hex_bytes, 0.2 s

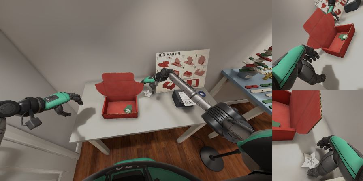R 86 556 498, -3 100 -5, -82 0 57, 81, tips 15 -1 124, 21 95 126, 4 95 125, -13 95 122, -28 92 108. L -309 434 260, 10 98 15, -53 18 -83, 53, tips 15 -13 124, 21 -81 125, 4 -81 125, -13 -81 122, -27 -83 109. Base. Head -8 46. Camera 606, 0 75 66, 100 -1 0

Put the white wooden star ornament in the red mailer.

7EA7F292E8008008003B27FB7FC8017FF7FB7F47FD7F580080080080080C80680380080080080080080072A800800800800800800800800800800800800800800800800800800800800
